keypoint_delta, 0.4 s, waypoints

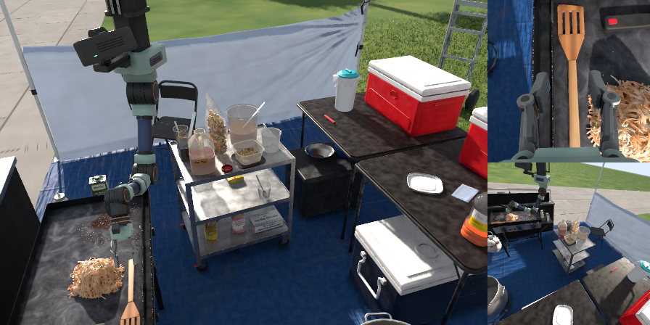R -443 1002 898, 15 75 -65, -97 0 -23, 49. Base. Camera 1978, -2 55 83, 100 3 0

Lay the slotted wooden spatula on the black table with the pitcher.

R500534500 B500500500
